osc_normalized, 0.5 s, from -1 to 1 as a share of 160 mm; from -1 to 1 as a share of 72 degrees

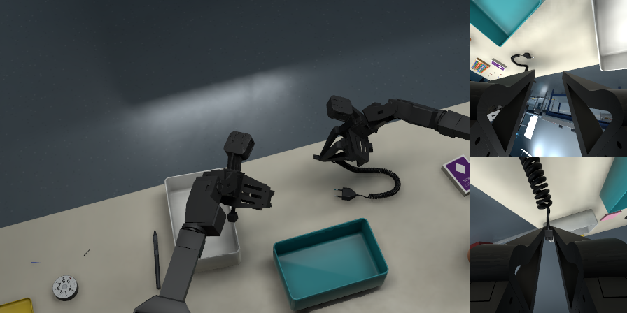R 501 -98 133, 17 70 -69, -91 39 17, 11. L 438 100 206, 18 -53 -83, 72 65 -26, 36. Camera -257 402 1565, 50 -19 -85, -40 -92 -3

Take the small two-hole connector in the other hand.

[-0.077, 0.144, 0.238, 0.164, -0.134, 0.247, 0.80, 0.183, -0.239, 0.071, -0.186, -0.177, -0.295, -0.10]
